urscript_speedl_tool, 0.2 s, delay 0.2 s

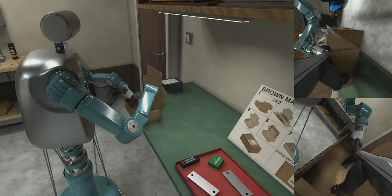R -44 628 1019, 8 100 4, -39 -1 92, 67, tips 15 6 124, 21 87 125, 4 89 125. L -89 610 1156, 66 69 28, -39 0 92, 3, tips 16 -39 121, 20 -57 122, 4 -57 124. Base. Camera 1496, -2 46 89, 100 5 0

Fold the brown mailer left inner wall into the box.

speedl(in_tool([0.000, 0.000, 0.000, 0.00, 0.00, 0.00]), a=5) # right
rq_move(72) # right
set_thumb([0.000, 0.000, 0.000]) # right
set_index([0.000, 0.000, 0.000]) # right
set_middle([0.000, 0.000, 0.000]) # right
speedl(in_tool([0.002, -0.002, -0.002, 0.00, 0.00, 0.00]), a=5) # left
rq_move(255) # left
set_thumb([0.000, -0.005, -0.001]) # left
set_index([-0.003, 0.002, 0.005]) # left
set_middle([-0.001, 0.005, 0.000]) # left
set_base([0.000, 0.000, 0.00])
